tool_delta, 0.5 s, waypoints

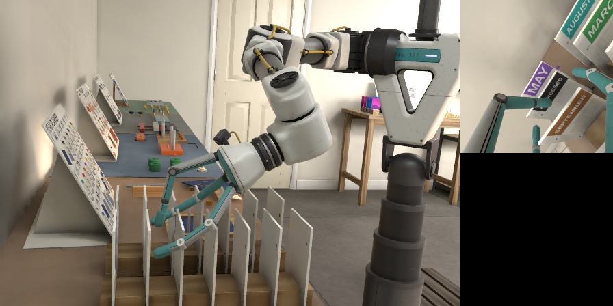R -119 258 755, -86 48 -16, 47 87 10, 108, tips 0 24 184, 68 39 199, -68 39 199. Base. Camera 1222, 1 19 98, 100 -6 0

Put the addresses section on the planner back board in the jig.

R500511521500500500501t500499500i501500500m499500500 B500500500
